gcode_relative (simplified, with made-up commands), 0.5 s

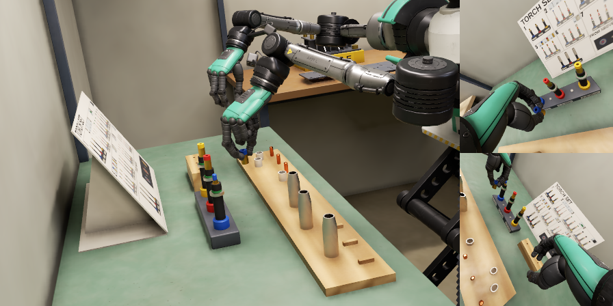R 530 -288 182, 0 0 -100, 85 52 0, 29, tips 15 25 124, 23 69 126, 6 69 125, -10 40 66, -21 39 59. L 573 37 148, -1 0 -100, -98 -22 1, 7, tips 15 -36 124, 24 -57 125, 5 -58 125, -10 -43 56, -22 -42 51. Base. Camera 774 1106 519, -15 -93 -32, -97 20 -12

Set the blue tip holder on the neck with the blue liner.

T1 G91 G1 X0.0 Y0.0 Z0.0 A0.0 B0.0 C0.0 S29.0
T2 G91 G1 X41.0 Y29.8 Z23.9 A0.0 B-0.5 C18.9 S0.0
